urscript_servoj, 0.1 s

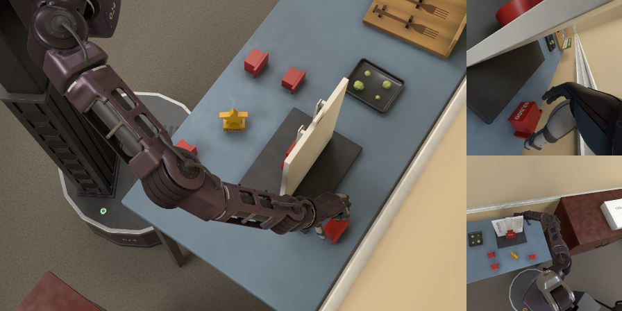R joints 67 46 -114 54 -3 12 51, 598 -333 60, 41 -27 -87, 55 83 0, 70, tips 13 -2 105, 20 81 106, 6 80 105, -8 34 55, -17 33 50. Torso joints 724. Base. Camera 439 -708 1360, -5 37 -93, 100 7 -3
servoj([1.1680, 0.8031, -1.9860, 0.9400, -0.0578, 0.2084, 0.8821])
rq_move(33)
set_thumb([0.013, -0.002, 0.105])
set_index([0.020, 0.081, 0.106])
set_middle([0.006, 0.080, 0.105])
set_ring([-0.008, 0.034, 0.055])
set_little([-0.017, 0.033, 0.050])
set_torso([0.724])
set_base([0.000, 0.000, 0.0000])

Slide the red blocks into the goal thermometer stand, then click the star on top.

servoj([1.1284, 0.7749, -1.9522, 0.8815, -0.0504, 0.2245, 0.8659])
rq_move(50)
set_thumb([0.013, 0.002, 0.105])
set_index([0.020, 0.077, 0.106])
set_middle([0.006, 0.075, 0.105])
set_base([0.000, 0.000, -0.0002])
